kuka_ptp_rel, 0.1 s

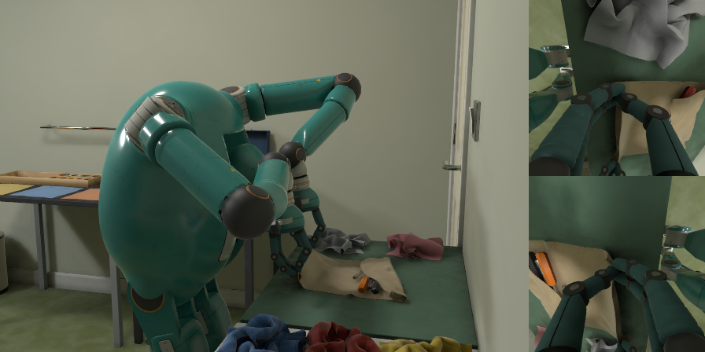R joints 59 44 -69 139 54 -102 -81, 286 -109 859, 20 -2 -98, -98 0 -20, 0, tips 0 -6 146, 12 3 147, -12 4 148. L joints 102 42 -110 138 -120 66 124, 284 91 861, 21 0 -98, 98 -1 21, 0, tips 0 4 145, 12 3 144, -12 -7 148. Torso joints 487. Base. Camera 572 -1354 1299, -27 95 -17, 96 27 -1

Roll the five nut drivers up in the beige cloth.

L: PTP_REL {A1 0.05, A2 0.05, A3 0.03, A4 0.05, A5 0.04, A6 0.02, A7 0.00}
